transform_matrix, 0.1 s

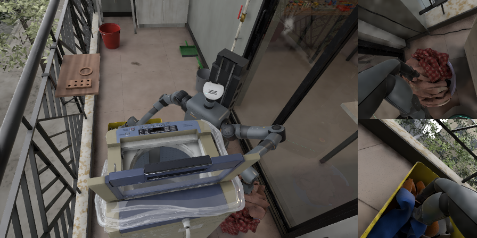R 382 -618 75, 0 0 -100, 76 -65 0, 8, tips 25 43 122, 26 70 129, 6 65 122, -14 61 120. L 325 450 574, -28 -51 -81, -2 -84 54, 90, tips 17 8 123, 28 -97 126, 6 -101 125, -17 -101 121. Base. Camera 999 416 1770, -52 -36 -77, -65 76 9
right matrix: 0.648 0.762 0.003 0.382 0.762 -0.648 0.001 -0.618 0.003 0.001 -1.000 0.075; gripper: 0.008; thumb: 0.025 0.043 0.122; index: 0.026 0.070 0.129; middle: 0.006 0.065 0.122; ring: -0.014 0.061 0.120
left matrix: 0.960 -0.019 -0.278 0.325 -0.165 -0.844 -0.510 0.450 -0.225 0.536 -0.814 0.574; gripper: 0.090; thumb: 0.017 0.008 0.123; index: 0.028 -0.097 0.126; middle: 0.006 -0.101 0.125; ring: -0.017 -0.101 0.121
base: 0.000 0.000 0.000

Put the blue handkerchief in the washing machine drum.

right matrix: 0.648 0.762 0.003 0.383 0.762 -0.648 0.001 -0.617 0.003 0.001 -1.000 0.119; gripper: 0.000; thumb: 0.025 0.049 0.120; index: 0.025 0.062 0.128; middle: 0.006 0.058 0.120; ring: -0.013 0.053 0.117
left thumb: 0.017 0.008 0.124; index: 0.029 -0.101 0.125; ring: -0.018 -0.101 0.121
